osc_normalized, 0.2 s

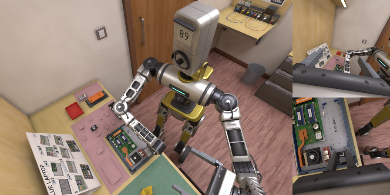R 343 -27 41, -8 -40 -91, -98 21 0, 25. L 453 205 530, 5 -100 -7, -100 -4 -3, 110. Base. Camera 596 182 1020, -46 -38 -80, -61 79 -3

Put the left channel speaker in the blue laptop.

[0.003, -0.004, -0.015, 0.000, 0.000, 0.007, 0.66, 0.000, 0.000, 0.000, 0.000, 0.000, 0.000, -1.00, 0.000, 0.000, 0.000]
